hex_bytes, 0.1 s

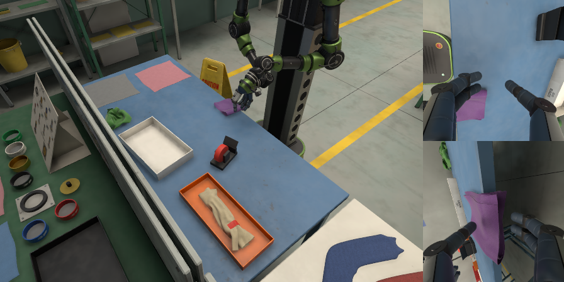R 110 946 1219, -69 50 -52, 40 87 30, 59, tips 0 -38 145, 12 38 146, -12 37 147. L 114 839 1034, -24 95 -19, -74 -31 -59, 40, tips 0 29 146, 12 -28 147, -12 -28 147. Base. Camera 944, -2 72 69, 100 3 0

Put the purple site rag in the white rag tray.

7FC7FB81380080080086E800800800800800800800800800800800800800800800ADF800800800800800800800800800800800800
